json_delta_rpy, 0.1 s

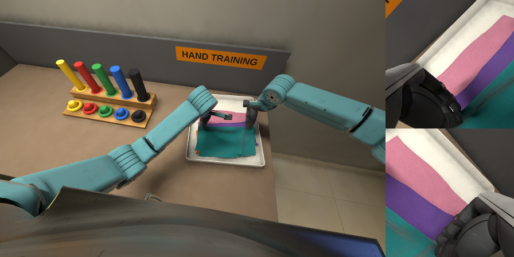R 507 -175 885, -38 -2 -93, 93 5 -38, 0, tips 15 32 124, 21 45 124, 4 45 124. L 479 16 884, -19 -1 -98, -98 -5 19, 0, tips 15 -38 123, 20 -53 125, 4 -54 124. Base. Head 9 57. Camera 117 10 1412, 53 8 -84, 15 -99 0

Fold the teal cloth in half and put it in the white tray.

{"right": {"position": {"x": 3.8, "y": 0.2, "z": -5.3}}, "left": {"position": {"x": 3.5, "y": 0.3, "z": -4.5}, "rotation": {"roll": 0.0, "pitch": 0.4, "yaw": 0.0}}}
